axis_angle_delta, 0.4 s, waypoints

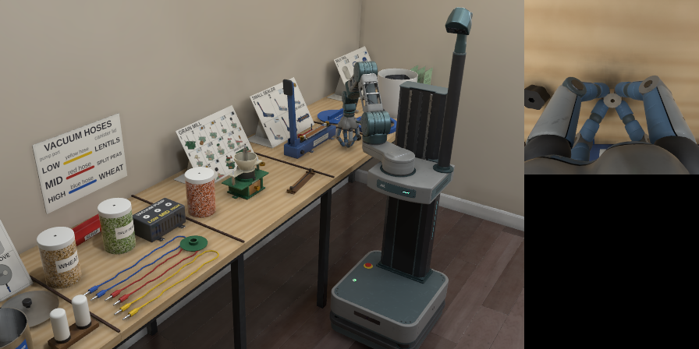R -277 -438 25, 0 0 -100, 70 -71 0, 21, tips 0 -18 157, 21 0 157, 0 22 157, -20 0 157. Base. Camera 2290 911 1280, -72 -54 -45, -59 80 -1

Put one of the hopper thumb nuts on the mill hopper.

position: 3.1 -0.2 6.9; rotation: -0.54 -0.51 0.67 0.8; gripper: 0.6; thumb: 0.0 0.8 -0.4; index: -1.1 0.0 -0.5; middle: 0.0 -1.2 -0.5; ring: 1.3 0.0 -0.6
base: 0.0 0.0 0.1
